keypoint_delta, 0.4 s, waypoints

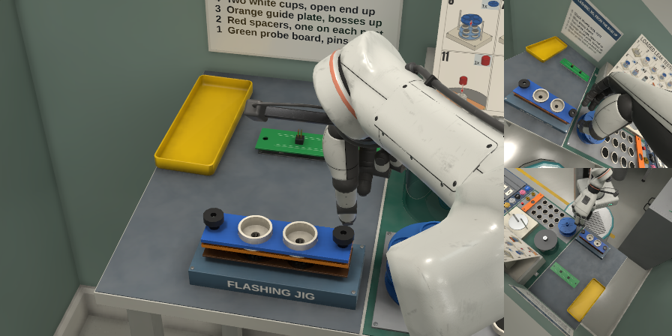R 106 709 804, 0 100 0, 23 0 97, 36, tips 21 38 177, 33 95 178, 9 95 178, -14 57 94, -31 56 85. Base. Camera 892, -2 63 77, 100 3 0

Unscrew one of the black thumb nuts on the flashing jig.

R501499498498500497500500505t500500500i500500500m500500500r500500500l500500500 B517491500
